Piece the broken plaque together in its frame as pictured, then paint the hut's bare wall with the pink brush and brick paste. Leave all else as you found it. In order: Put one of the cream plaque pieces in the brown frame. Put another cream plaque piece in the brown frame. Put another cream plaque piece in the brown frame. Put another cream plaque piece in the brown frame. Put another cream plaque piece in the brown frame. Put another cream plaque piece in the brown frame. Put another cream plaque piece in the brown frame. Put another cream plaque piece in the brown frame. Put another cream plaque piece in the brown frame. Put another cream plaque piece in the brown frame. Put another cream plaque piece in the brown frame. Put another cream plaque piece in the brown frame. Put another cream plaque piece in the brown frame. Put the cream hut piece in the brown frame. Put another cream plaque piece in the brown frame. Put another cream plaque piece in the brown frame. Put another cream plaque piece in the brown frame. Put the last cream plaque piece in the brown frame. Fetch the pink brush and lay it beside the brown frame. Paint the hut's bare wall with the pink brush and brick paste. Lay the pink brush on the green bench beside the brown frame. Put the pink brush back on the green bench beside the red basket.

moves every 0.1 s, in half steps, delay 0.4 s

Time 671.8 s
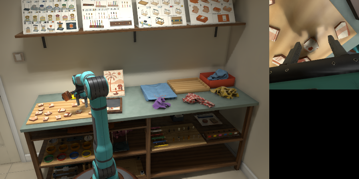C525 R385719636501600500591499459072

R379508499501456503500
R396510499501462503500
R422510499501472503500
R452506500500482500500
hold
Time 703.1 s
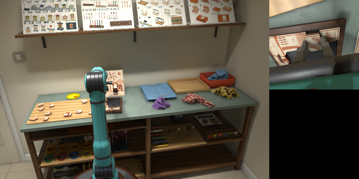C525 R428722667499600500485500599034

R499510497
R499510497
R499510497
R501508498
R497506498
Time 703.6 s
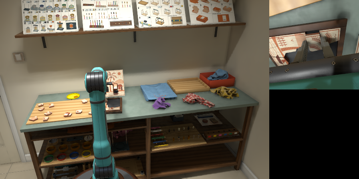C525 R428724667499600500485500599034

R495502497
R493498496
hold
R499498497
hold
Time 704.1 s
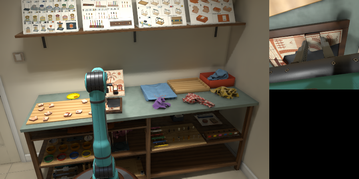C525 R427726667500600500485500599034

hold
R499498497500500500519
hold
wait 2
R499486497
R492466497500496500500
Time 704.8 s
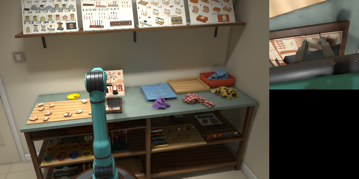C525 R427726667500600500485500599046

R469454496500486500500
R433458497500470500500
R401474495500456500500
R382486494500448500500
R377494494500444500500
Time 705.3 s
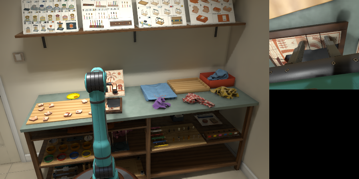C525 R426723667500600500484500599053

R377498494501444503500
R376498493501444503500
R376496493501444503500
R376496493502444501500
R375498494501444503500
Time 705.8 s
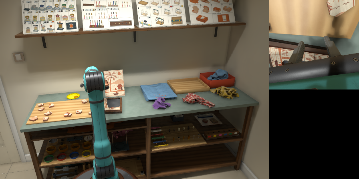C525 R403719666501600500450501587053

R375498494501444503500
R375498494499444502500
R376498493500444500500
R376498493499446502500
R377498494501446503500
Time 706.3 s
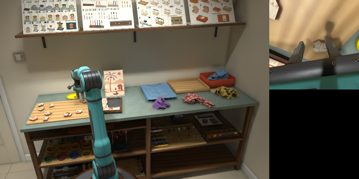C525 R372719665500600500416500554053

R376498495501444503500
R377498494501444503500
R375500494501444503500
R377504494501446503500
R382508494502448501500
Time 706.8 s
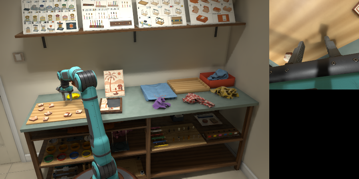C525 R344719663501600500401501513053

R402510496500456500500
R428508496499468502500
R459504497499482502500
R482500498501492503500
R495498497
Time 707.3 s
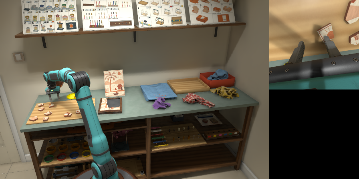C525 R319720662501600500403501475053

hold
hold
hold
R499514497
R499530497
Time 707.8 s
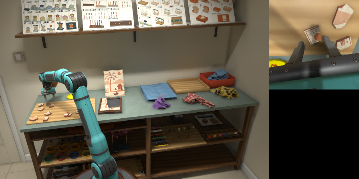C525 R312721662500600500407500464053

R499538497
R501530498
R501516498
hold
hold
hold
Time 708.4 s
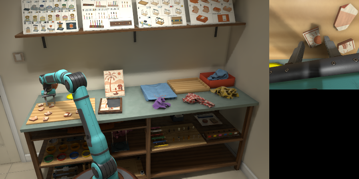C525 R312727662500600500407500464053

R501496498500500500478
hold
hold
hold
R501494496
R502472497
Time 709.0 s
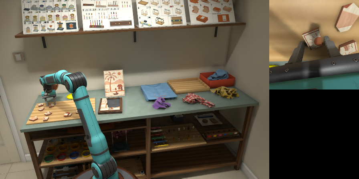C525 R312728662500600500407500464040

R508450498500498500504
R541438503500492500500
R577442507500484500500
R608462511500476500500
R621480512500472500500
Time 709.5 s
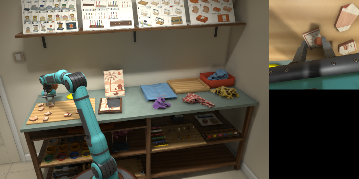C525 R312726662500600500407500464038

R627496514501472498500
R632498514501472498500
R632500514501472498500
R632498514500470500500
R630498513501470498500
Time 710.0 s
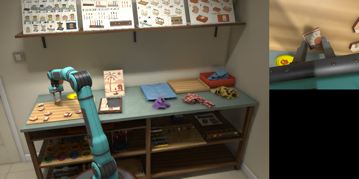C525 R331717665499600499413499450038

R630498513501470498500
R630498513501472498500
R630498513500472500500
R630498513500472500500
R630498513501470498500
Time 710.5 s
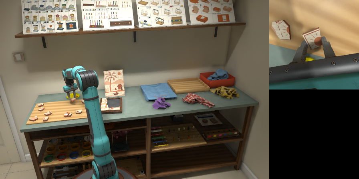C525 R361718669500600500427499432038

R632498514501470498500
R632498514501470498500
R632498514501472498500
R629498515501472498500
R629500515501472498500
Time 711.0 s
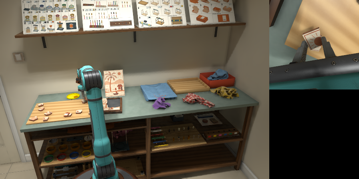C525 R390718673499600500445499417038

R630500513501472498500
R632502514499472497500
R630504513499470497500
R626512516498472499500
R615516514500474500500
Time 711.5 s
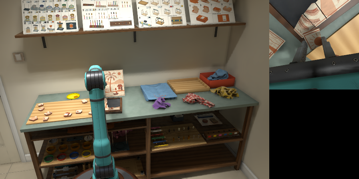C525 R419719677499600500465500406038

R592518510501480498500
R563512506501486498500
R532506502
hold
hold
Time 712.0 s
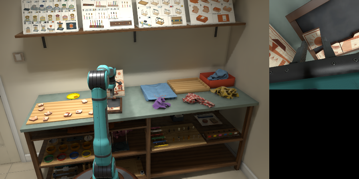C525 R447721681499600500486499401038

hold
hold
R501500498
hold
R501504498
R501506498
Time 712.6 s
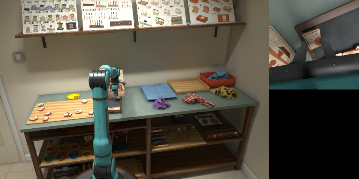C525 R453723681500600500490500400038

R499510497
R499510497
R499508497
R501508498
R501508498
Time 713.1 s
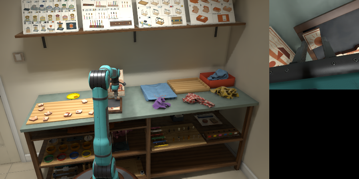C525 R453724681500600500490500400038

R501508498
R503504499
R505500503
hold
hold
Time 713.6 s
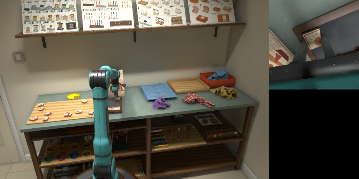C525 R453727681500600500490500400038

hold
R501498498
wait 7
R501498498500500500520
hold
hold
hold
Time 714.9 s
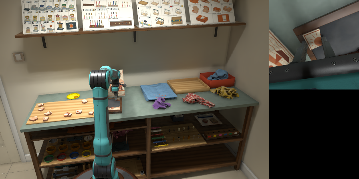C525 R453727682500600500490500400038

R499490497
R498472496
R487454491
R457450474500498500500
R426460456500496500500
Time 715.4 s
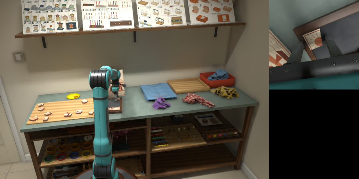C525 R453728682500600500490500400058

R402476441
R394488435502496501500
R391494436502496501500
R390498435500494500500
R390498435
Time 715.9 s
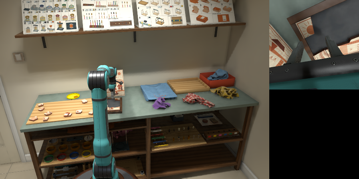C525 R442719676500600500492500400058

R390498435499496502500
R390496435501496503500
R390498435501494503500
R390498435
R390498435499496502500
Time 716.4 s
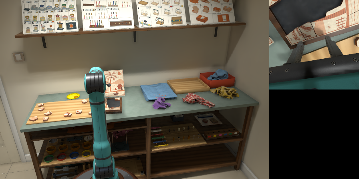C525 R418719661501600500495500400058

R390498435499496502500
R390498435499494502500
R391498433
R388498434499496502500
R388498434499496502500
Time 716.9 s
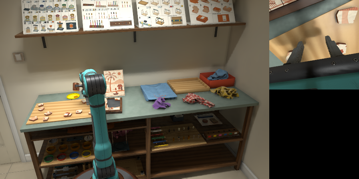C525 R395719648501600500498500400058

R387498435499494502500
R390498435
R390498435499496502500
R390498435499496502500
R390498435499494502500
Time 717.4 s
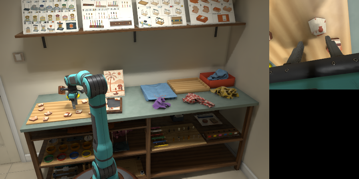C525 R371719634501600500502500400058

R390500435
R389502437501496503500
R392508439501496503500
R401510443499496502500
R424510455499496502500
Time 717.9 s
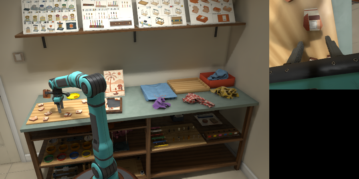C525 R344719618501600500507500400058

R449506469
R475502484
hold
hold
hold
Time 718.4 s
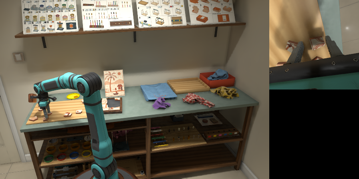C525 R324721606500600500509500400058

R501516498
R501532498
R498540499
R498532499
R499518497
hold
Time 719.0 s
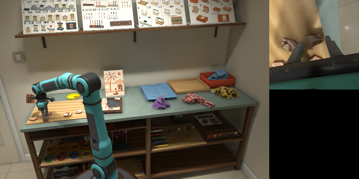C525 R323722606500600500509500400058

hold
hold
R501498498500500500478
hold
hold
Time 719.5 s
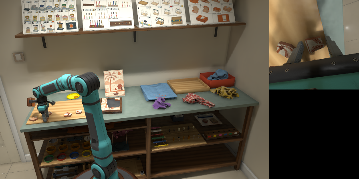C525 R323728606500600500509500400058

hold
R501494498
R501474498
R506452502
R531438515
R559440534
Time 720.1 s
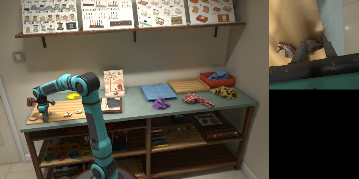C525 R323728606500600500509500400043

R586460551
R601482561
R608496566501502498500
R609500567
R609498564
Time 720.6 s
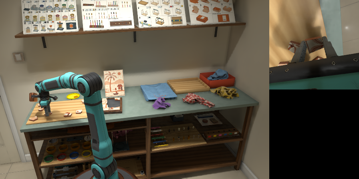C525 R329718610499600500509500400043

R609500564
R610500565
R609500567
R609500567501502498500
R610500565
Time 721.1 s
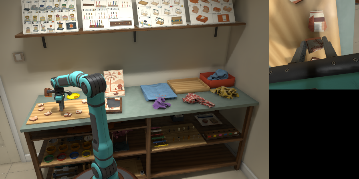C525 R353718625499600499508499400043

R610500565
R610498565
R609498567
R609500567
R608500566
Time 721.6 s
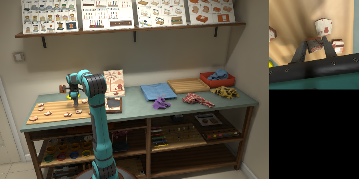C525 R377718640499600499508499400043

R609500567501502498500
R609500567
R609500567
R610504565
R609506564
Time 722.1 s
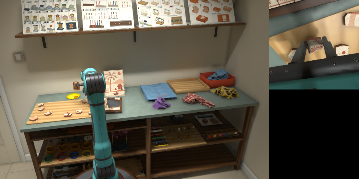C525 R401718656499600499507499400043

R604512564
R596518558
R575518547501502498500
R552514530
R528506516
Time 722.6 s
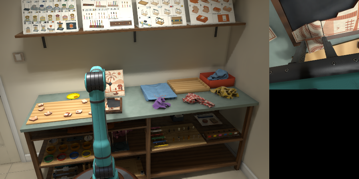C525 R425719671499600499507499400043

hold
hold
hold
R499498497500498500500
R501500498500494500500
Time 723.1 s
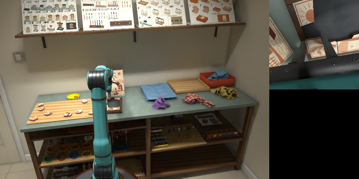C525 R438723680500600500506500400043

R501502498500490500500
R501504498
R501506498
R501508498
R501508498
R502508497
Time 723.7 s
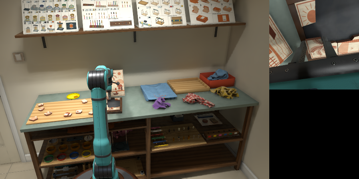C525 R438723680500600500510500400043

R502508497
R501510496
R499510497
R497506501
R496500502
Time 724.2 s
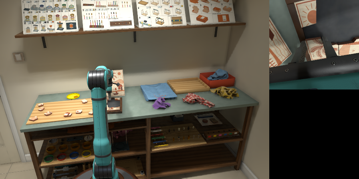C525 R439726680500600500510500401043

hold
hold
R498498499
hold
hold
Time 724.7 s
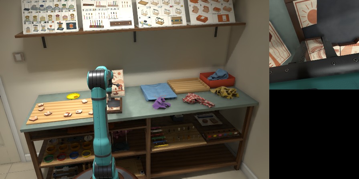C525 R438728680500600499510499401043

R500496500502500501519
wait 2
R499498497
R498486496
R495464497
R474448495500506500500
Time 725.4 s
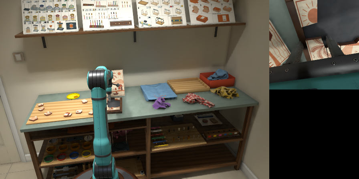C525 R438727681500600500510500401062

R439450491500512500500
R402464489500520500500
R383480485500522500500
R377492487500524500500
R376496485500524500500
R375498487500526500500
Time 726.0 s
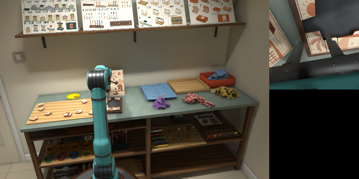C525 R433721680500600500507500400062

R373498486502526501500
R373498486501526503500
R374498484501524503500
R374498484499524502500
R373498486500524500500
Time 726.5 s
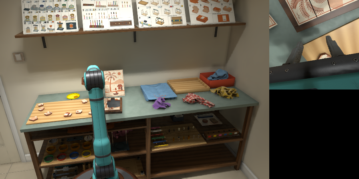C525 R403719677501600500486500401062

R375498487502524501500
R376498485501524503500
R376498485501526503500
R374498484499526502500
R373498486500526500500
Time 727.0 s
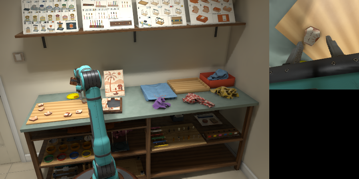C525 R377719674501600500469500405062

R375498487500524500500
R375496487502524501500
R376496485501524503500
R376498485501524503500
R376498485499524502500
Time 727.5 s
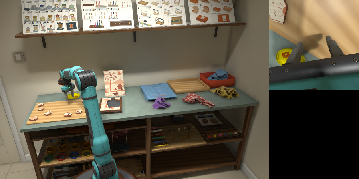C525 R349719671501600500451500413062

R373500486500524500500
R374500484500524500500
R378504485502524501500
R383506485501524503500
R401508487501520503500
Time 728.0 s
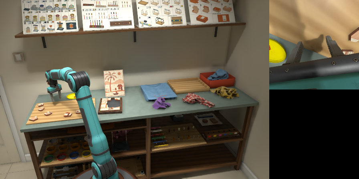C525 R321719668500600500435500424062

R426508489499514502500
R457506493500508500500
hold
hold
R501496498
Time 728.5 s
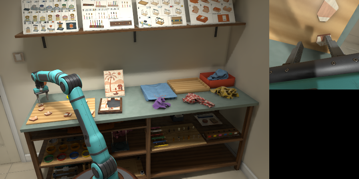C525 R294720665500600500422500437062

hold
hold
R501514498
R501530498
R501536498
R500528500
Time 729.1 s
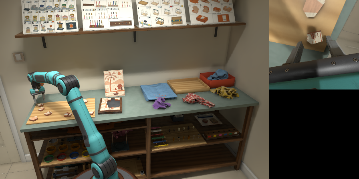C525 R288721664500600500420500440062

R501514498
hold
hold
R499498497
hold
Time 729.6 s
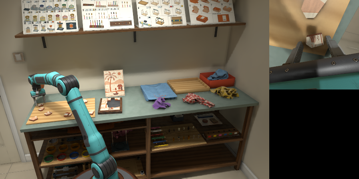C525 R288727664500600500420500440062

hold
hold
R501496498500502500478
hold
hold
hold
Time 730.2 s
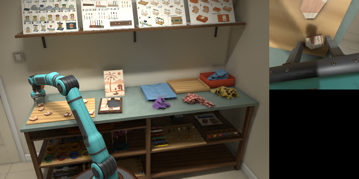C525 R288728664500600500420500440062

R502484497
R504458498
R524440499502508501504
R561436502500522500500
R597452506500536500500
